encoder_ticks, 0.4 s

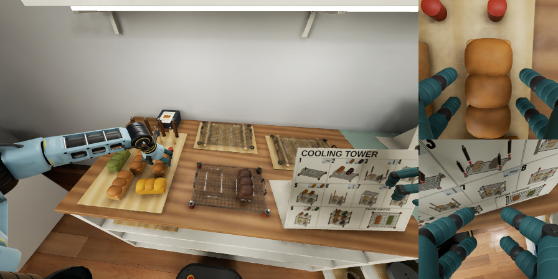R joints -32 71 59 118 -98 110 -67, 351 -481 1082, 17 -4 -99, -21 -98 0, 27, tips 19 -22 131, 19 21 131, -19 21 131, -19 -21 131. L joints 89 62 -105 107 -108 64 -40, 510 275 909, 28 0 -96, 0 -100 0, 64, tips 19 40 131, 19 -40 131, -19 -40 131, -19 40 131. Torso joints 727. Base. Head 6 44. Camera 134 8 1431, 72 8 -69, 10 -99 0
1678,2856,2722,3388,933,3303,1285,27,19,-22,131,19,21,131,-19,21,131,-19,-21,131,3057,2752,852,3263,816,2774,1597,64,19,40,131,19,-40,131,-19,-40,131,-19,40,131,727,0,0,2048,2116,2548

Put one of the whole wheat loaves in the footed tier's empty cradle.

1678,2856,2722,3388,933,3303,1285,26,19,-22,132,19,21,131,-19,21,131,-19,-21,131,3041,2746,847,3254,802,2757,1603,65,19,40,131,19,-41,131,-19,-41,131,-19,41,131,727,0,0,2048,2116,2548
